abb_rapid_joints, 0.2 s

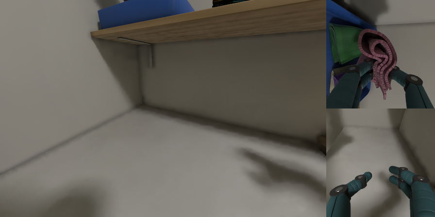R joints 75 88 -84 103 156 -43 -5, 454 -227 982, 16 80 -58, 99 -11 13, 36, tips 0 -27 145, 12 26 147, -12 25 147. L joints 115 75 -73 70 76 -65 -148, 673 396 1367, 86 11 -50, 49 7 87, 4, tips 0 15 146, 12 -7 148, -12 -6 148. Torso joints 483. Base. Head 26 24. Camera 191 40 1073, 82 40 -41, 43 -90 0
T_ROB_R: MoveAbsJ [75.1,88.2,-83.8,103.0,155.9,-43.4,-4.7], vmax, fine, tool0;
T_ROB_R: g_MoveTo 35.5;
T_ROB_R: Set_thumb [0.0,-27.1,145.5];
T_ROB_R: Set_index [11.5,25.5,146.6];
T_ROB_R: Set_middle [-11.5,25.5,146.5];
T_ROB_L: MoveAbsJ [115.2,74.7,-72.9,69.7,75.7,-65.0,-148.2], vmax, fine, tool0;
T_ROB_L: g_MoveTo 4.0;
T_ROB_L: Set_thumb [0.0,14.6,146.3];
T_ROB_L: Set_index [11.5,-7.3,147.8];
T_ROB_L: Set_middle [-11.5,-5.8,147.7];
Set_torso [483.0];
Set_base [0.0,0.0,0.0];
Set_head [25.8,24.1];

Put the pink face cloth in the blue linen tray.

T_ROB_R: MoveAbsJ [75.2,88.2,-83.8,103.1,156.0,-43.4,-4.7], vmax, fine, tool0;
T_ROB_R: g_MoveTo 35.7;
T_ROB_R: Set_thumb [0.0,-27.0,145.4];
T_ROB_R: Set_index [11.5,25.9,146.6];
T_ROB_R: Set_middle [-11.5,26.1,146.6];
T_ROB_L: MoveAbsJ [114.5,73.5,-73.1,66.5,75.1,-63.8,-149.2], vmax, fine, tool0;
T_ROB_L: g_MoveTo 0.0;
T_ROB_L: Set_thumb [0.0,0.3,140.6];
T_ROB_L: Set_index [11.5,3.8,142.3];
T_ROB_L: Set_middle [-11.5,6.0,142.4];
Set_base [-0.2,-0.1,0.0];
